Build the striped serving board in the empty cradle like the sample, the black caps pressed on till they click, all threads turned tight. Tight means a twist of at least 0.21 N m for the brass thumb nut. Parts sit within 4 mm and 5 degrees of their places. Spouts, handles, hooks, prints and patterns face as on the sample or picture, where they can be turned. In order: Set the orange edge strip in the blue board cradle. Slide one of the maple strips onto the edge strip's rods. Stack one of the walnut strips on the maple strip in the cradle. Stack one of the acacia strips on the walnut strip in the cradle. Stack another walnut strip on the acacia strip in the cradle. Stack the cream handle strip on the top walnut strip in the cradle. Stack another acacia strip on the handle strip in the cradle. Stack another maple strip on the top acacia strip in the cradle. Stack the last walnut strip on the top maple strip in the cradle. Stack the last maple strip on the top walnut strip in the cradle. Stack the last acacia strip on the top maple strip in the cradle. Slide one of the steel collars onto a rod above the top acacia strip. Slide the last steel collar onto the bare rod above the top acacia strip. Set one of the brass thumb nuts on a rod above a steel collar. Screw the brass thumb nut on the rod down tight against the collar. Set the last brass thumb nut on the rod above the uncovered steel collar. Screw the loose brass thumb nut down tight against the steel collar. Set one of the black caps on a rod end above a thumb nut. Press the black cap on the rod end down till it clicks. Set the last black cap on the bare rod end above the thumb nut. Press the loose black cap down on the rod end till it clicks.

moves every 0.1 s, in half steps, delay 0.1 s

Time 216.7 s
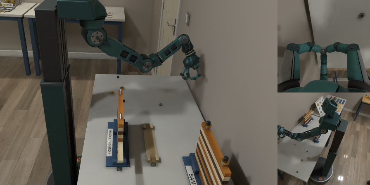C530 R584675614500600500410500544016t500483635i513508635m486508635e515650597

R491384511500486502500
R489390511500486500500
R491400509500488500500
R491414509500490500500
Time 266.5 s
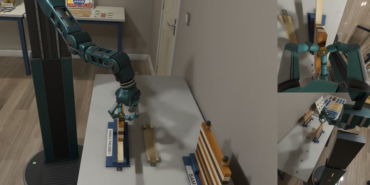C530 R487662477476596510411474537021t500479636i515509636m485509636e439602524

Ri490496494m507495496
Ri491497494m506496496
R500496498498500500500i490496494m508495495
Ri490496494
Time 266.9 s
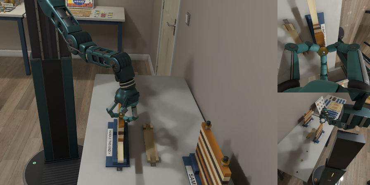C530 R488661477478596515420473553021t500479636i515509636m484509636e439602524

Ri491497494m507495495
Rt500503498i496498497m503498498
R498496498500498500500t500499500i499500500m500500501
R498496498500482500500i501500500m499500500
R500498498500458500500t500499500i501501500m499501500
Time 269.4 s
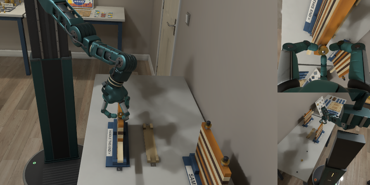C530 R489661476526597504596474512034t500475636i522513636m478512636e444592521

R500500502498390500500
R500500502498390500500
R500500502500390500500
R500498502500390500500
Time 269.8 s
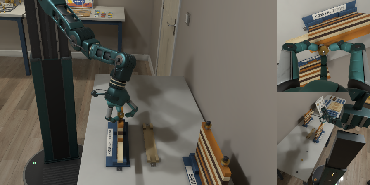C530 R489661476514597521555474580034t500475636i522513636m478512636e443598524

R498500500500390500500
R498500500500392500500
R498500500500408498500
R498500498500430498500
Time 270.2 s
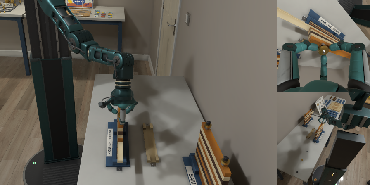C530 R488661477493597525478474594034t500475636i522513636m478512636e441601525

R498500498500458500500
R498500500500484500500
hold
hold
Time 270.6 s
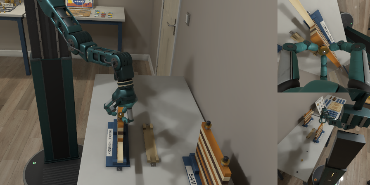C530 R488661477486597521446474580034t500475636i522513636m478512636e440602525

Rt500501500m501499500
Rt500505500i496498500m504497500
hold
Rm504497500
Rt500498500i496498500m504497500
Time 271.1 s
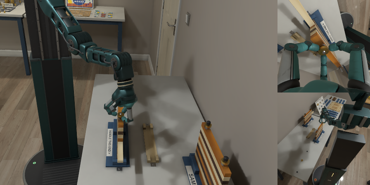C530 R488661476486597521447474581027t500478636i519511636m482510637e440602525

Ri500500501m504497500
Rt500501499i498499499m502499498
Rt500505497i494497496m506497495
Rt500507497i492495494m508496494
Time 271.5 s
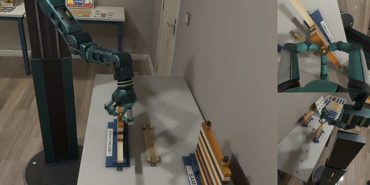C530 R488661477486597521447474581026t500477636i519511637m484509637e440602525

R500500500500516500500t500505498i493496496m506496496
R500498500500540500500
R498498500500568500500
R498500502502594500500m507496496
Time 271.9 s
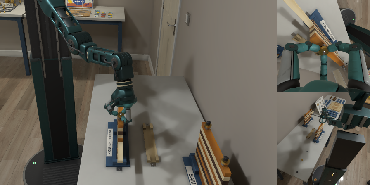C530 R488661477489597523459474587023t500479635i517510636m484509636e440602525

R500500502500606500500t500505498i493496496m508496495
R502500502500610502500t500506497i492496495m509495494
R502500502500612502500i491495494
R500500502500612500500
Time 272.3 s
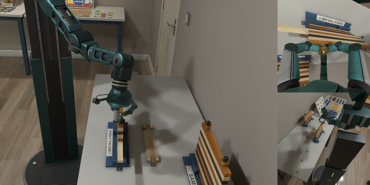C530 R488661477508597525531474592023t500479635i517510636m484509636e441600524

R500500502500610500500t500506497i491496495m510495494
R500498500500610500500i492496495
R500498500500610500500
R500500500502610500500
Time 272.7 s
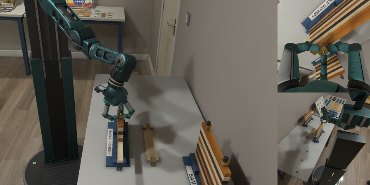C530 R489661476525597507592474528022t500479635i517510635m484509636e444594522

R500498500502610500500
R500498500500610502500
R500500500500610500500
R500498500500610500500i491497495m510495493
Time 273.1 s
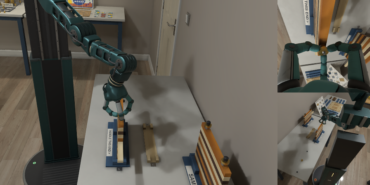C530 R489661475523597489587474459022t500479635i517510635m484509636e445589520

R498498500500610500500i491497495
R498500500500610500500i491497495
R498500500500610500500i491497495
R500498500500610500500i491497495
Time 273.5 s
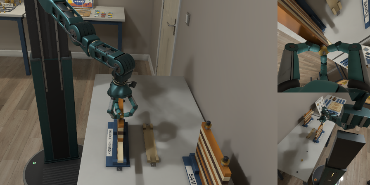C530 R488661475504597475518474405022t500479635i517510635m484509636e443591520

R500498500500612498500i491497495
R498500500500610500500i491497495
R498500500500610500500i491497495
R498498500498610500500i491497495
